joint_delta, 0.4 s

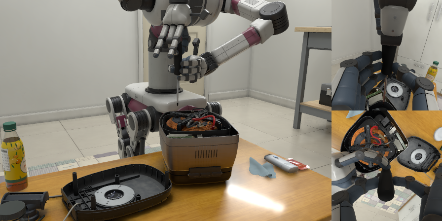R joints 170 42 36 115 -66 -60 107, 601 -251 394, 0 0 -100, 56 -83 0, 20, tips 0 -22 129, 23 98 133, 0 17 131, -23 98 133. L joints 113 -1 56 99 -42 59 36, 596 -245 346, 56 -83 2, -83 -56 0, 14, tips 0 17 144, 23 -16 146, 0 -14 146, -23 -7 146. Torso joints 27. Camera 1438 -738 477, -85 45 -26, 47 88 1

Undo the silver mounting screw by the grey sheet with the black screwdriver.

R500500500500500500500484t500520489i500492506m500470477r500492506 L500500500500501500500504t500503500i500498500m500498500r500498500
